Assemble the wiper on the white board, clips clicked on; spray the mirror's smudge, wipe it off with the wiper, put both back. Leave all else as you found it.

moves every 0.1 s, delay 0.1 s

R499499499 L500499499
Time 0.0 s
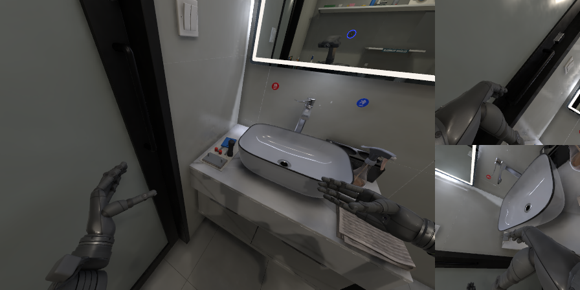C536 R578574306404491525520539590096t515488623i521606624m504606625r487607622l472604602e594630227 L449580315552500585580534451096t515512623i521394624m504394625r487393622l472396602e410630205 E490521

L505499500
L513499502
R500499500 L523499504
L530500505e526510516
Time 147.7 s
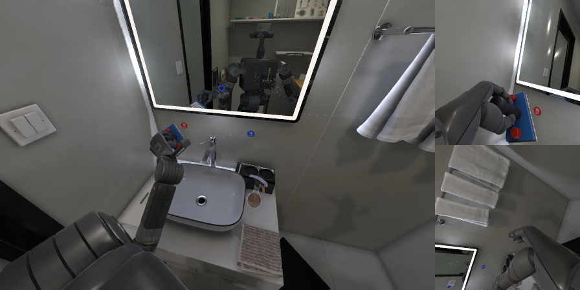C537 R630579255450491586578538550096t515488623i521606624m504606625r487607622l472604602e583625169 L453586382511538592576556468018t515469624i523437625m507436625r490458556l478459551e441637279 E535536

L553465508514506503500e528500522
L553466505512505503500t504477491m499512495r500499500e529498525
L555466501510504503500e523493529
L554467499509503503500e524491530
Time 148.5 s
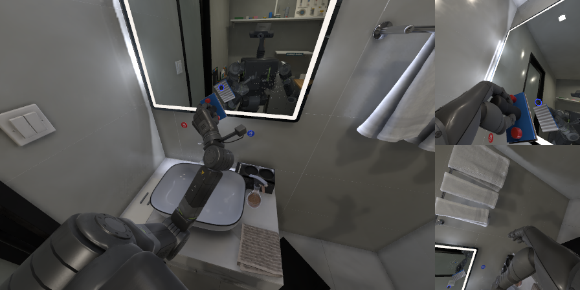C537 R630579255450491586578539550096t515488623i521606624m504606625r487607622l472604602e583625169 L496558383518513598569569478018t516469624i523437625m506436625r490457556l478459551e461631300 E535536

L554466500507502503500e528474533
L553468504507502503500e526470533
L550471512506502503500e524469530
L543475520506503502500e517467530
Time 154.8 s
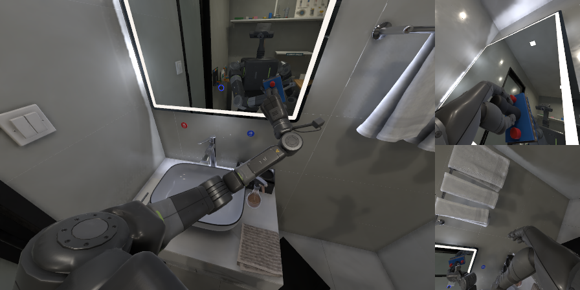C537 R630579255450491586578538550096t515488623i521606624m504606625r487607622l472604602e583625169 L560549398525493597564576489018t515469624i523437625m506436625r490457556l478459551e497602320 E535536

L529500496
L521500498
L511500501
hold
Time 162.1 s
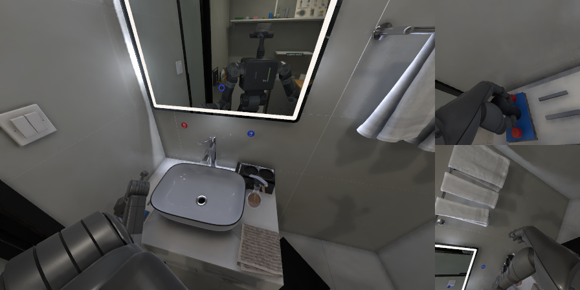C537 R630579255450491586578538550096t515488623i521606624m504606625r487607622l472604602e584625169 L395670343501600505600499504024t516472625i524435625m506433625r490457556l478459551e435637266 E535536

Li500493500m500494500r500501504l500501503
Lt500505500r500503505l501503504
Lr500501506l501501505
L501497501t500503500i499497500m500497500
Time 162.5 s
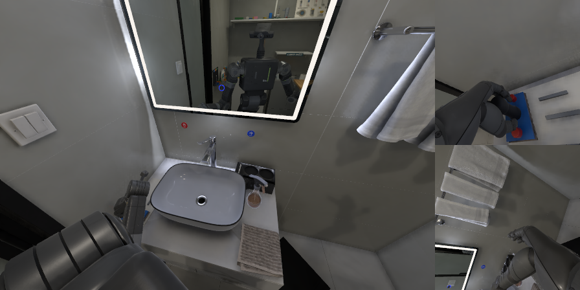C537 R630579255450491586578538550096t515488623i521606624m504606625r487607622l472604602e584625169 L395670343501600505600499504037t515479625i524428625m506427625r490460561l479461555e435637266 E535536

L501489500499500500500t500506500i499493500m500493500r500499503l500500503
L501479500r500500502
L500471500i500496500r500500502l500500502
L500467500
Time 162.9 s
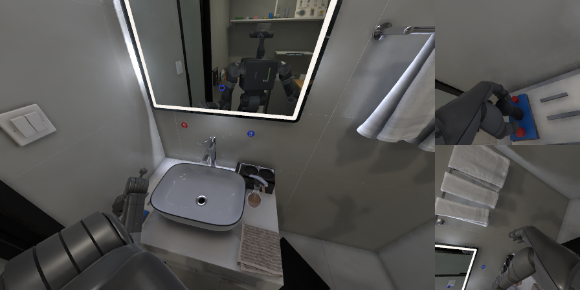C537 R630579255450491586578538550096t515488623i521606624m504606625r487607622l472604602e584625169 L395662343501600505600499504049t515485625i523421625m506421625r490460565l478461559e434636267 E535536

L500465501
L501465501501501500500t500504500i500497500m500497500e490496510
L504465502503503500500t500509500i500491500m500491500e490496506
L508468503508506500500t500510500i500491500m500491500e496499498
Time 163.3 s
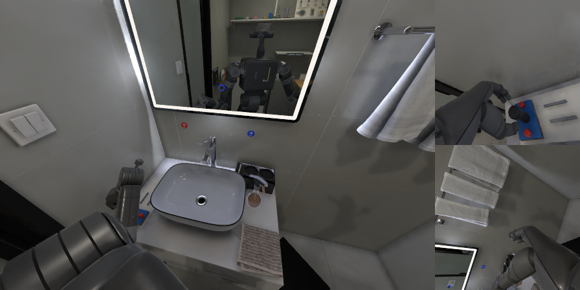C537 R630579255450491586578538550096t515488623i521606624m504606625r487607622l472604602e584625169 L395648343501600507600499502057t515489625i524417625m506417625r490459566l478461559e431635271 E535536

L514474505516511501500e505503483
L520482507522516501500e513505465
L524487508527519501500i500499500e512502449
L524488510528520501500e496494442
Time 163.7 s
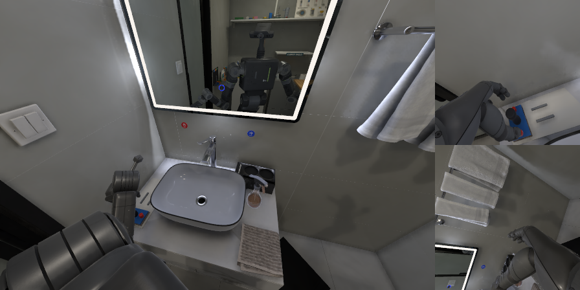C537 R630579255450491586578538550096t515488623i521606624m504606625r487607622l472604602e583625169 L403639347504594535598503481070t515496625i524411625m506411625r490459566l478461559e434636259 E535536

L524487513524517501500e480487453
L523484519516512500500e471486479
L522481526506507499500e476493516
L520478531499502499500e491503546
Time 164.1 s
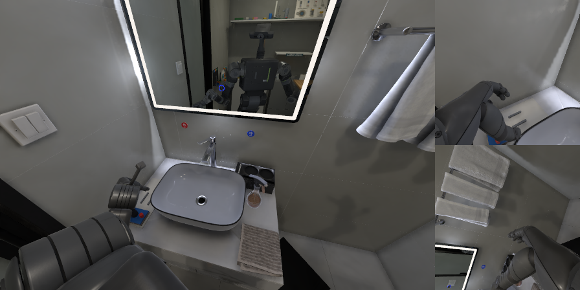C537 R630579255450491586578538550096t515488623i521606624m504606625r487607622l472604602e584625170 L413631355512583555593510465070t515496625i524411625m506411625r490459566l478461559e425632251 E535536

L519475533495499499500e499504562
L518477529495500499500
L514483520498501499500
L509490511501502499500
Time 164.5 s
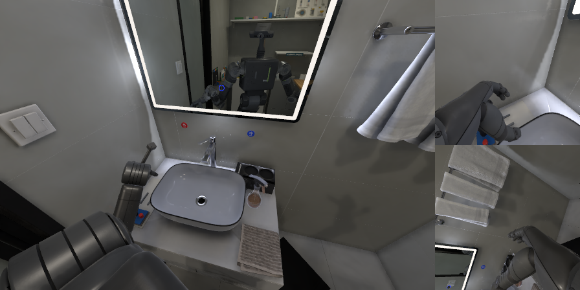C537 R630579255450491586578538550096t515488623i521606624m504606625r487607622l472604602e583625169 L420623366513585551593507465070t515496625i524411625m506411625r490459566l478461559e425632271 E535536

hold
L501498501501501500500
hold
hold
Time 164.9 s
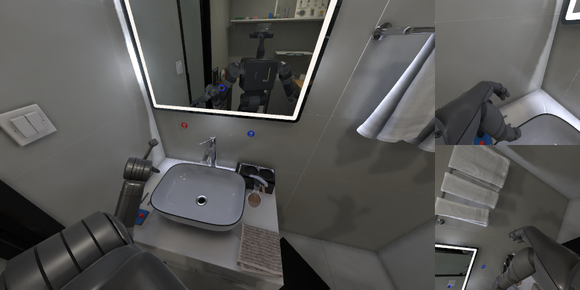C537 R630579255450491586578538550096t515488623i521606624m504606625r487607622l472604602e583625169 L421621367514584552593507463070t515496625i524411625m506411625r490459566l478461559e425632273 E535536

hold
hold
hold
hold
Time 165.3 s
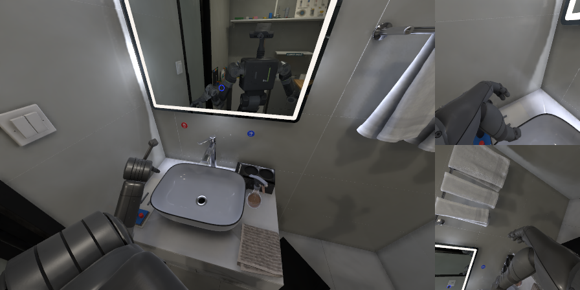C537 R630579255450491586578538550096t515488623i521606624m504606625r487607622l472604602e583625169 L421621367514584552593507463070t515496625i524411625m506411625r490459566l478461559e425632273 E535536

hold
hold
hold
hold
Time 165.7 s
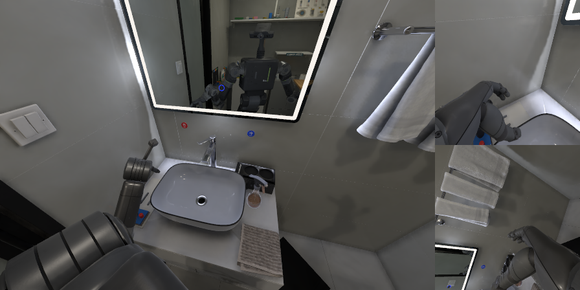C537 R630579255450491586578538550096t515488623i521606624m504606625r487607622l472604602e584625169 L421621367514584552593507463070t515496625i524411625m506411625r490459566l478461559e425632273 E535536

done
